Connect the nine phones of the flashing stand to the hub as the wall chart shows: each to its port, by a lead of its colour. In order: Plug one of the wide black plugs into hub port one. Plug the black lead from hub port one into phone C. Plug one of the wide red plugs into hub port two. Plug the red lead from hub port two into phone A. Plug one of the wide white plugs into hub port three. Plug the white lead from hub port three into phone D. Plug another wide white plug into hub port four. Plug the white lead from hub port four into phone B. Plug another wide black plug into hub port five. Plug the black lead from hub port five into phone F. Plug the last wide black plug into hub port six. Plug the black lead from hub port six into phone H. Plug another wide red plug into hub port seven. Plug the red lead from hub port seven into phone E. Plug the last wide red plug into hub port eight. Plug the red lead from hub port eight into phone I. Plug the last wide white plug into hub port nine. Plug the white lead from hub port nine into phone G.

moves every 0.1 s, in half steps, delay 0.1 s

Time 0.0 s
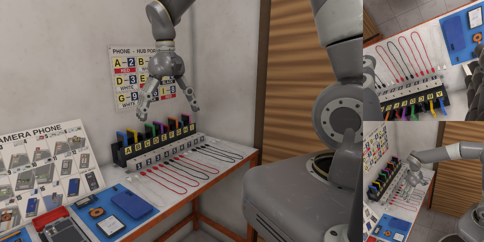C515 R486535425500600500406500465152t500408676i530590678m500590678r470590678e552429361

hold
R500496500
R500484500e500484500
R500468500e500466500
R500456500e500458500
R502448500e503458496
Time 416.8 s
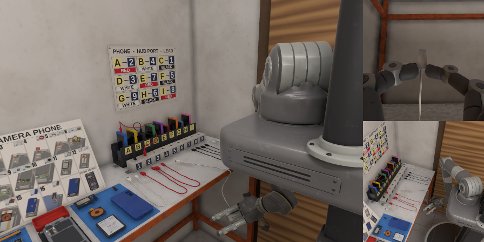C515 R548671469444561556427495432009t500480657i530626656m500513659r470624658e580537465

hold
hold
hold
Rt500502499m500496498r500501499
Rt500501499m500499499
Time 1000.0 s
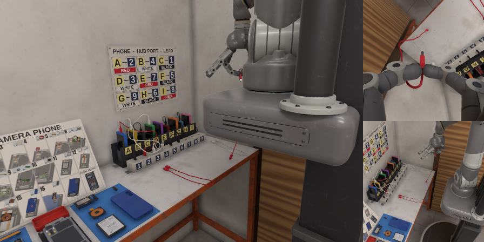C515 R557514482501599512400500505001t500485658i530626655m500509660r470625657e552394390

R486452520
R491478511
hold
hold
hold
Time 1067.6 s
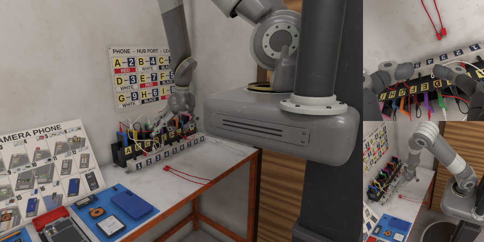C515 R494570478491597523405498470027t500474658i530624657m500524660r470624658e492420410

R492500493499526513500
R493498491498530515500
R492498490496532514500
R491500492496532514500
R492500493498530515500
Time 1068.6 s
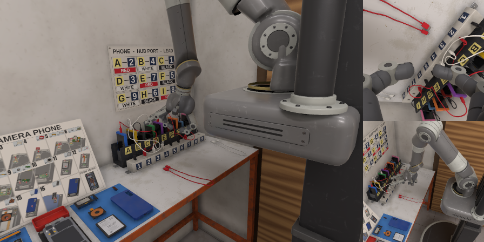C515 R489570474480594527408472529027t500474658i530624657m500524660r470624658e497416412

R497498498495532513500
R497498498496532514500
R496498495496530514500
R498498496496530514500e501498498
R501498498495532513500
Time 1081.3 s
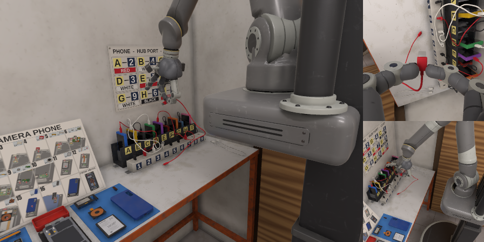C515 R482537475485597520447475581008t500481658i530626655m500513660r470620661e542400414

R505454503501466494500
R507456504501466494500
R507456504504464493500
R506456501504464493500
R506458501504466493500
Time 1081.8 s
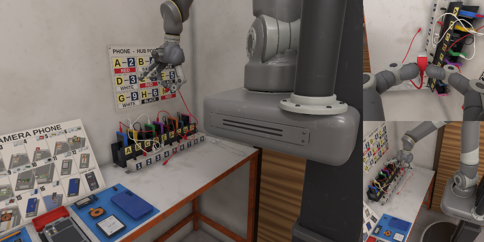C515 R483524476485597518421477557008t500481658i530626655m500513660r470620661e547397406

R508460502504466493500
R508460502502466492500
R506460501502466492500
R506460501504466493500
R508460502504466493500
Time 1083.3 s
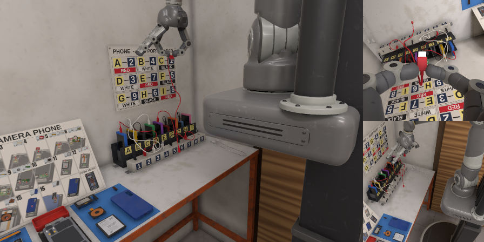C515 R488494477488598516409495460008t500481658i530626655m500513660r470620661e546394387

hold
hold
hold
hold
R503492507503492499500
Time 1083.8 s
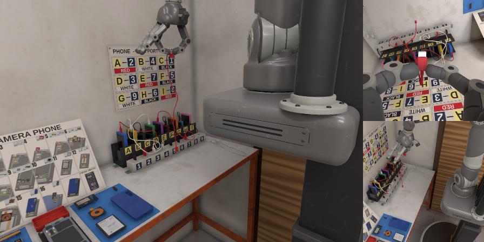C515 R488492477489598516411497455008t500481658i530626655m500513660r470620661e546394386

R509488517505484496500
R515492530505488496500
R518500544505498499500
R521508555506506501500
R522512560505510503500
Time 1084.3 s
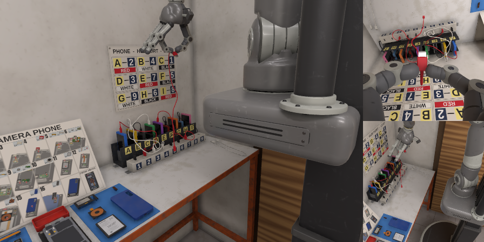C515 R492491485489597520414501449008t500481658i530626655m500513660r470620661e547394389

R524514561505512503500
R524514561507512504500
R519512554507510504500
R517508545506508501500
R513506533504506500500
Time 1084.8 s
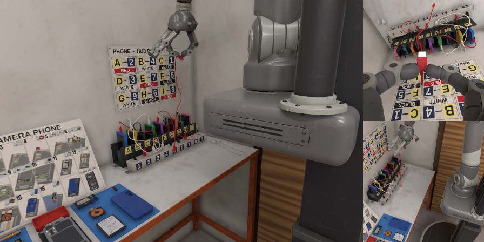C515 R498495501489596525409500458008t500481658i530626655m500513660r470620661e549395401

R508504519503504502500
R504500509
R502500501
hold
hold
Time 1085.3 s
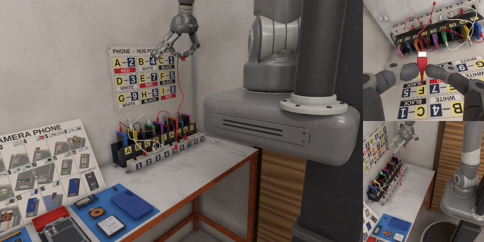C515 R499496505488596527408500461008t500481658i530626655m500513660r470620661e550396404

hold
hold
hold
hold
hold
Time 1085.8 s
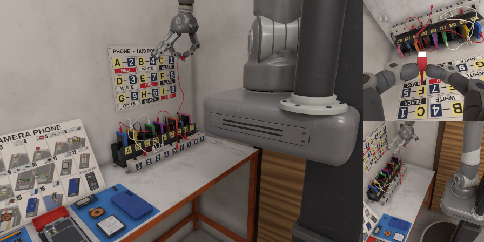C515 R499496505488596527408500461008t500481658i530626655m500513660r470620661e550396404

hold
hold
hold
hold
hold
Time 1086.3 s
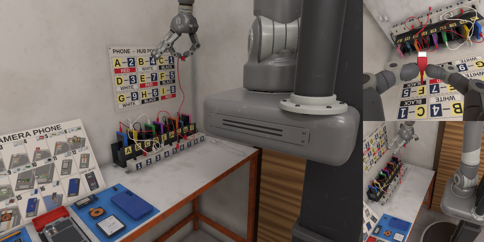C515 R499496505488596527408500461008t500481658i530626655m500513660r470620661e550396404

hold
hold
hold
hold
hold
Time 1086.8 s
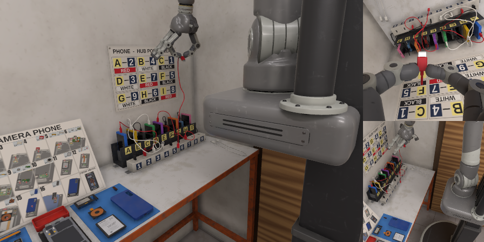C515 R499496505488596527408500461008t500481658i530626655m500513660r470620661e550396404

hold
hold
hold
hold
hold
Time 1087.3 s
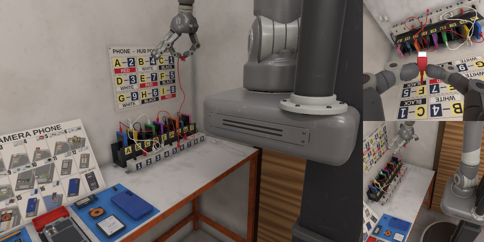C515 R499496505488596527408500461008t500481658i530626655m500513660r470620661e550396404

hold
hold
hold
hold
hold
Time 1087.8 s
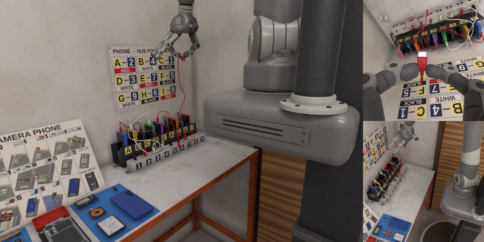C515 R499496505488596527408500461008t500481658i530626655m500513660r470620661e550396404

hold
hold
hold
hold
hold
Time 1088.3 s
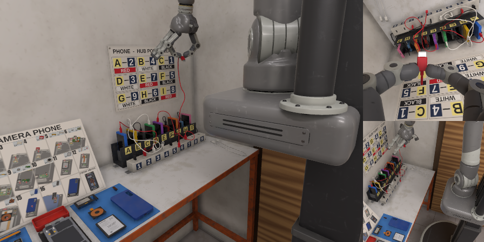C515 R499496505488596527408500461008t500481658i530626655m500513660r470620661e550396404

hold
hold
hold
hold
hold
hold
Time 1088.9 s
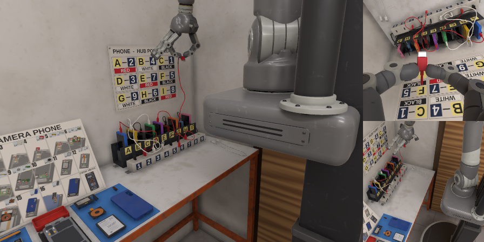C515 R499496505488596527408500461008t500481658i530626655m500513660r470620661e550396404

R501504498
R503508495
R508516491
R511524486
R513528482500502500500
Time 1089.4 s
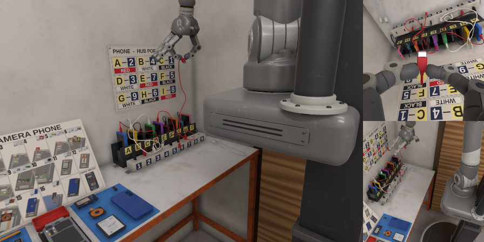C515 R500499504488596527408500461008t500481658i530626655m500513660r470620661e550396403

R514532480
R516536481
R516540481500502500500
R516546481498502499500
R516550481497502498500e510504515
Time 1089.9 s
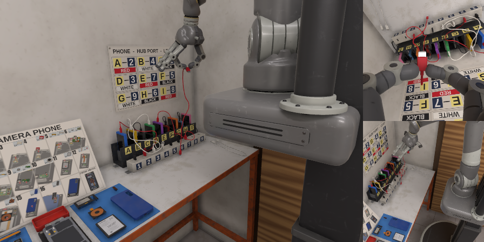C515 R505509498489596527407500462008t500481658i530626655m500513660r470620661e550395401

R518556485
R522558487497504498500
R519562484496504500500
R522564483496504500500
R528566480497504498500
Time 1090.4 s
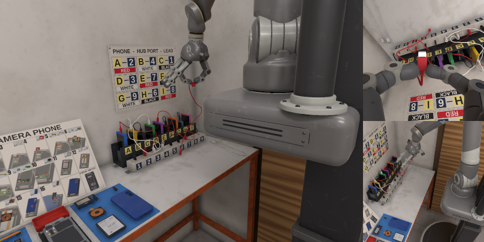C515 R510525494491597524406500465008t500481658i530626655m500513660r470620661e552397408

R535568477495506497500
R540570473494508499500
R547572472494510499500
R550574472492510498500
R548576471492510498500
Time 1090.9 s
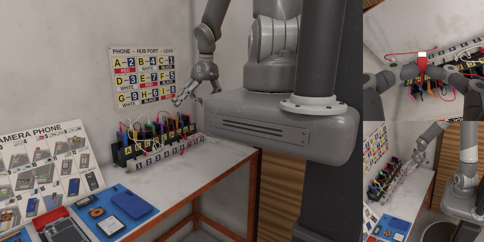C515 R521545487494598519404500472008t500481658i530626655m500513660r470620661e554400417

R549576473494512499500
R549574473495512497500
R549574476495512497500
R548574478496512500500
R549574480497512498500
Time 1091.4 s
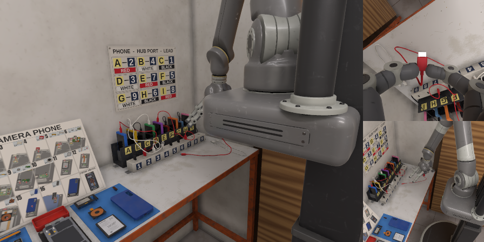C515 R535567480497599513401500483008t500481658i530626655m500513660r470620661e553407432

R549576480497512498500
R544576482501514498500
R541576483505514499500
R535578484512512500500
R532580489517510499500
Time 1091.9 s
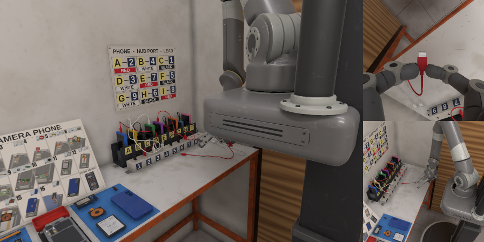C515 R547589474499599513400500496008t500481658i530626655m500513660r470620661e544421449

R530576492519506500500
R527570493522502502500
R523558493523494504500
R516548493519486507500
R509536493520478510500
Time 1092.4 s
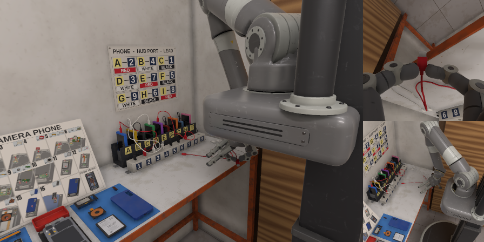C515 R555608472496595530400497496008t500481658i530626655m500513660r470620661e530446466

R505528496519474511500
R505524496519472511500
R504524498521470512500
R502524497521470512500
R502524497522472513500
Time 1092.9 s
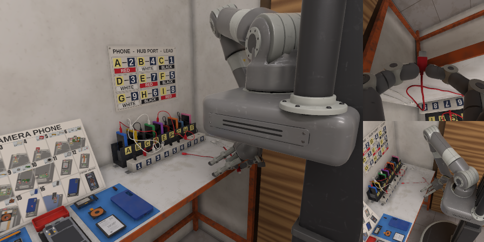C515 R556616471477587543405490470008t500481658i530626655m500513660r470620661e541466475

R502524497523474512500
R504526498524474510500
R504526498524474510500
R504526498524476510500
R502528497524478510500
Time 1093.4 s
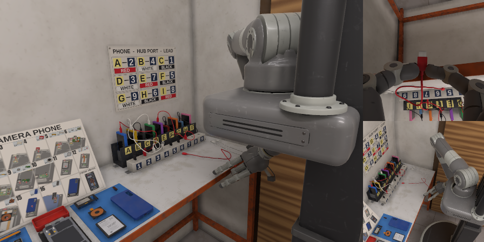C515 R556623471457574552417490445008t500481658i530626655m500513660r470620661e558486479

R501534498523482509500
R500546500517486506500
R499550502512490503500
R497532501
hold
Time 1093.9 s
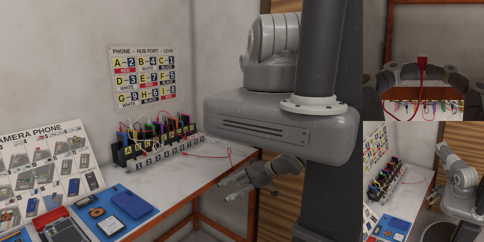C515 R556634471445562556427496432008t500481658i530626655m500513660r470620661e570505477

R499500502
hold
hold
hold
hold
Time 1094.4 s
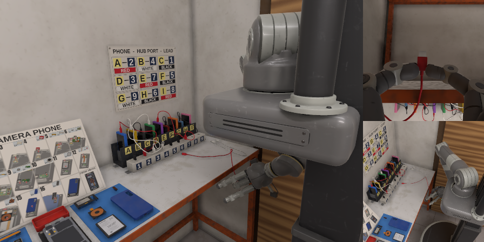C515 R555634471445562556427496432008t500481658i530626655m500513660r470620661e570506476

hold
Re521494496
Re534488495
Re536486494
R499514502e536500491
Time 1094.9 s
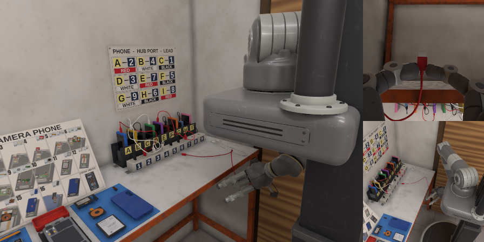C515 R555634471445562556426496432008t500481658i530626655m500513660r470620661e574505476

R496546502e526532488
R495570504
R494578506
R494574506
R495564504
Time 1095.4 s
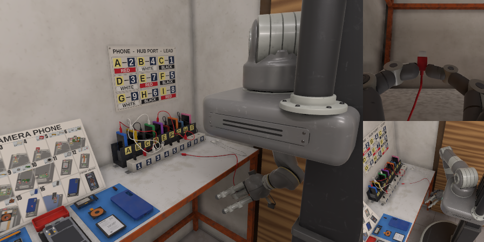C515 R554650472445561556427496432008t500481658i530626655m500513660r470620661e579515472

R495550504
R496534502
R499518502
R500506500
hold
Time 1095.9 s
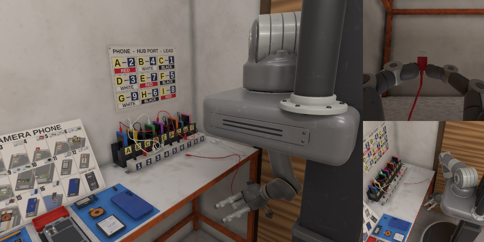C515 R553660473445561556427496432008t500481658i530626655m500513660r470620661e578526469

R500500500
hold
hold
hold
R500510500e500512500
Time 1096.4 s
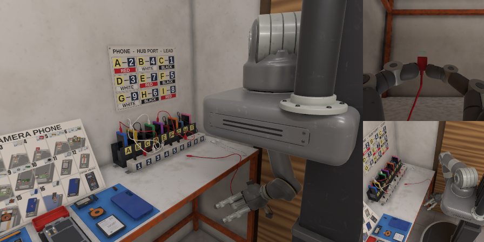C515 R553660473445562556427496432008t500481658i530626655m500513660r470620661e578526469

R500524500e500526500
R500532500e500534500
R500528500e500530500
R500514500
hold
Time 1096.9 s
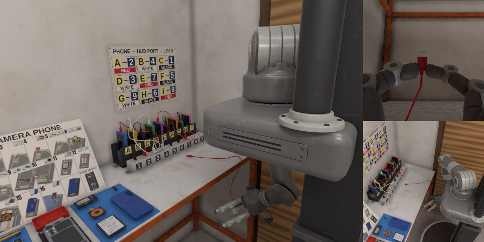C515 R553667473445562556426496432008t500481658i530626655m500513660r470620661e577532469

hold
hold
hold
hold
hold
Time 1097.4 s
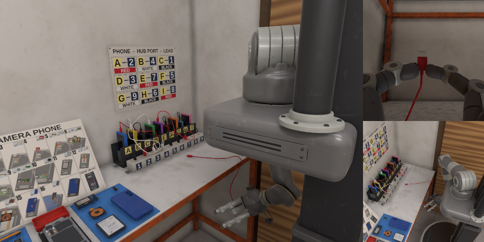C515 R553667473445562556427496432008t500481658i530626655m500513660r470620661e577533469

hold
hold
hold
hold
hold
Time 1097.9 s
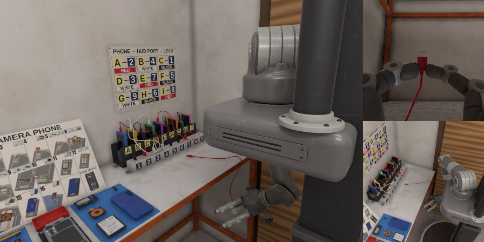C515 R553667473445562556427496432008t500481658i530626655m500513660r470620661e577533469

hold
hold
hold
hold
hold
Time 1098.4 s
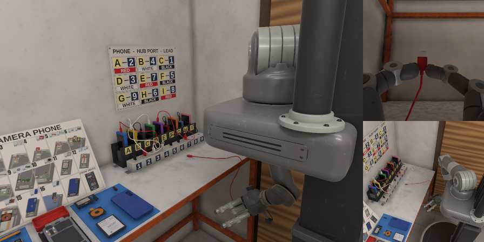C515 R553667473445562556426496432008t500481658i530626655m500513660r470620661e577533469

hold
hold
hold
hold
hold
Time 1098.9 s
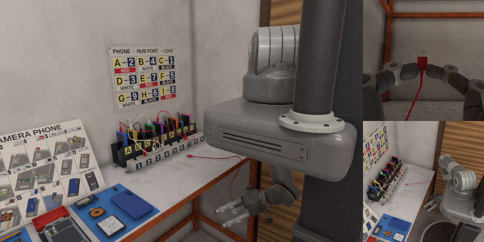C515 R553667473445562556426496432008t500481658i530626655m500513660r470620661e577533469

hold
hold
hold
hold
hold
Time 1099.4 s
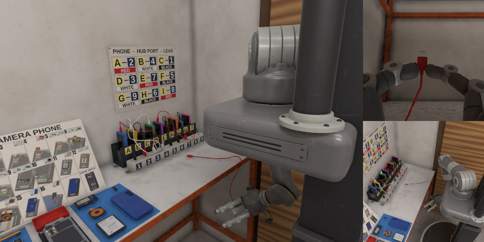C515 R553667473445562556426496432008t500481658i530626655m500513660r470620661e577533469

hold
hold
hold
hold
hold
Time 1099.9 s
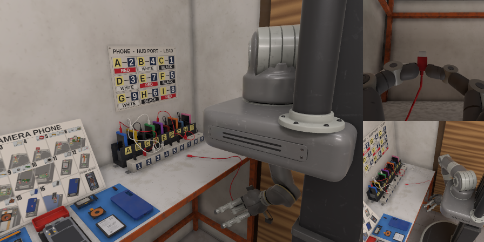C515 R553667473445562556426496432008t500481658i530626655m500513660r470620661e577533469

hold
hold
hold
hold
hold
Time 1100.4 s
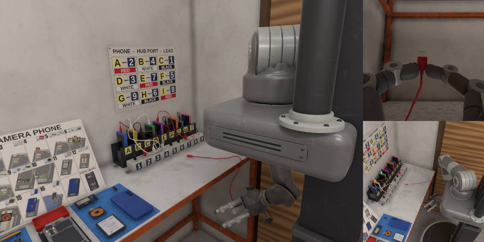C515 R553667473445562556426496432008t500481658i530626655m500513660r470620661e577533469

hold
R508502507
R515504514
R523506523
R531506530
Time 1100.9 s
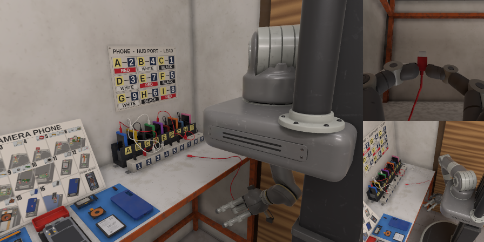C515 R556667475445562556427496432008t500481658i530626655m500513660r470620661e578533469

R534506532
R536506533
R533508534
R532508533
R527506525
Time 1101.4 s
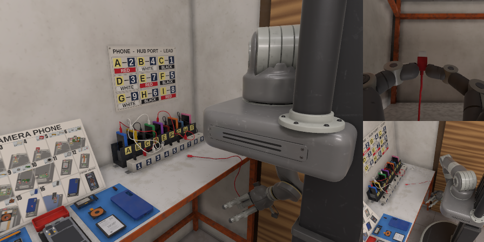C515 R565669485445562556427496432008t500481658i530626655m500513660r470620661e580533468

R517502518
R508500510
hold
hold
hold
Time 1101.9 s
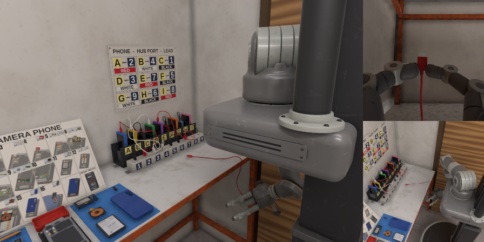C515 R568670488445562556427496432008t500481658i530626655m500513660r470620661e581534468

hold
Rt500505497m500492496r500501499
Rt500501499m500498499r500501500
Rt500499500m500501500
Rt500497500m500503500
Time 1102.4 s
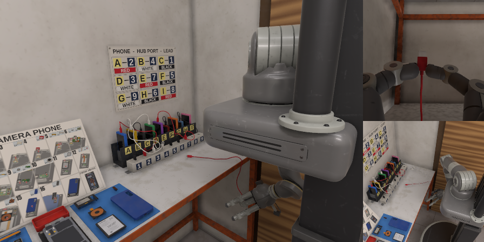C515 R568670488445562556426496432008t500481658i530626655m500513660r470621660e581534468

Rt500496500m500504500r500499501
Rt500491500m500510500r500501499
Rt500491501i500499501m500512500r500503497
Rr500504496
Rt500496500r500505496
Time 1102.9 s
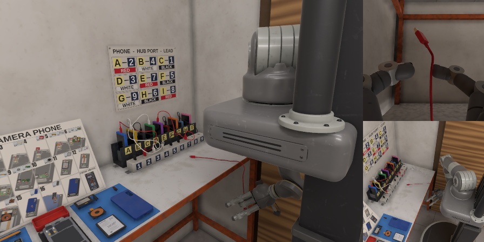C515 R568670488445562556426496432027t500473658i530626656m500523660r470619662e581534468

Ri500499501
hold
hold
Rr500501499
hold
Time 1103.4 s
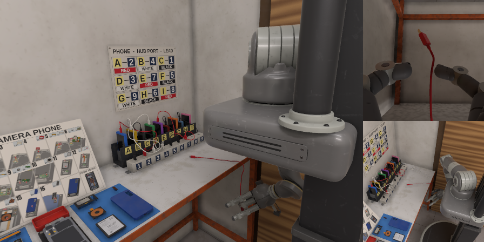C515 R568670488445562556427496432033t500470658i530625657m500527660r470624658e581534468

hold
hold
hold
hold
hold
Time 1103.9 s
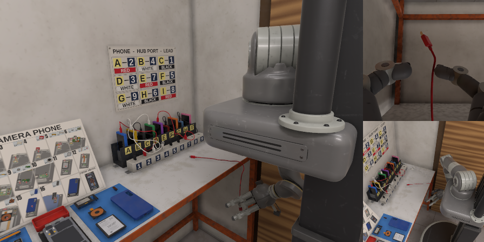C515 R568670488445562556427496432033t500470658i530625657m500527660r470624657e581534468

hold
hold
hold
hold
hold
